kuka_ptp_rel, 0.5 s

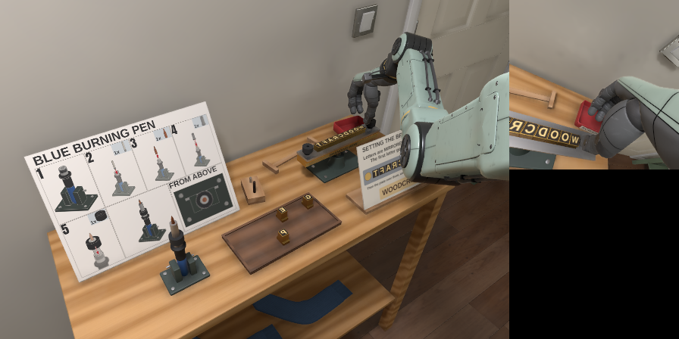R joints 25 40 63 16 -70 -27, 777 -246 956, 0 0 -100, 100 1 0, 39, tips 20 27 149, 30 85 150, 8 85 150, -13 49 79. Torso joints 716. Base. Camera -63 294 1532, 75 -19 -63, -26 -96 -2

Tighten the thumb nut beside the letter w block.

PTP_REL {A1 3.88, A2 4.77, A3 -8.68, A4 11.67, A5 -4.86, A6 -23.43}
GRIP(37.0)
SET_thumb({thumb_x -0.1, thumb_y -2.2, thumb_z 0.8})
SET_index({index_x 0.0, index_y -1.8, index_z 0.6})
SET_middle({middle_x -1.0, middle_y 0.6, middle_z 0.8})
SET_ring({ring_x 0.0, ring_y 0.1, ring_z 0.5})
